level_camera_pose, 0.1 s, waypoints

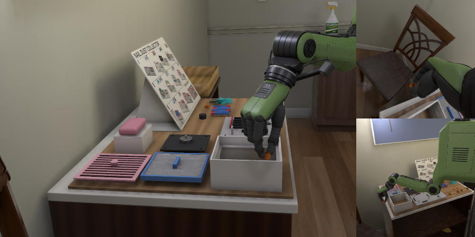R 159 322 784, 0 100 0, -79 0 -61, 3, tips 16 33 124, 16 58 125, 6 45 63, -10 43 55. Base. Camera 1238, -2 30 95, 100 6 0
R540581446500600500421500439003t500500500i500500500m500500500r500500500 B500500500

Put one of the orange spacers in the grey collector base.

R540580446500600500421500438000t500510497i502490497m500500501r500499501 B500500429
